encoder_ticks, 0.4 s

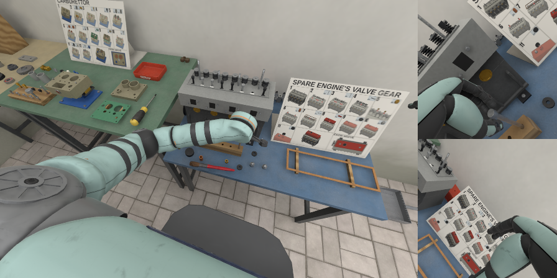R joints 77 102 -61 121 107 -68 51, 456 -328 1118, 0 0 -100, 98 21 0, 81, tips 13 -10 103, 18 89 104, 3 90 105. L joints 47 23 -54 101 48 -110 105, 484 35 856, 0 0 -100, -100 -6 0, 18, tips 13 -24 105, 20 -55 105, 5 -55 105. Torso joints 274. Base. Head 20 52. Camera 111 24 1389, 50 21 -84, 34 -94 -3
2925,3205,1359,3426,3267,1280,2631,81,13,-10,103,18,89,104,3,90,105,2582,2308,1438,3199,2594,801,3243,18,13,-24,105,20,-55,105,5,-55,105,274,0,0,2048,2273,2640

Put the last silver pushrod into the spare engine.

2925,3205,1359,3426,3267,1280,2631,81,13,-10,103,18,89,104,3,89,105,2572,2310,1418,3174,2557,855,3224,18,13,-23,105,20,-55,106,5,-54,105,274,0,0,2048,2274,2640
